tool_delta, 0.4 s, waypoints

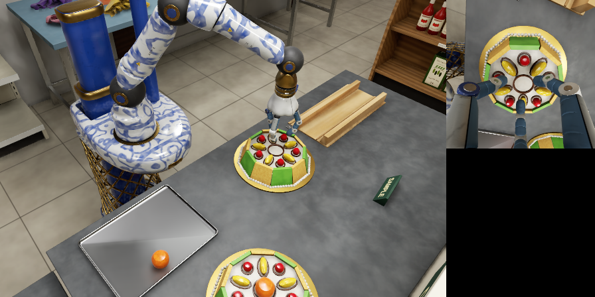R 183 712 829, 0 100 0, 51 0 -86, 51, tips 0 -34 146, 29 17 147, -29 17 146. Base. Camera 1675, 1 69 73, 100 -1 0

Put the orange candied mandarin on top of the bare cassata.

R363547499501499496505t500498500i503501500m497502500 B500500500
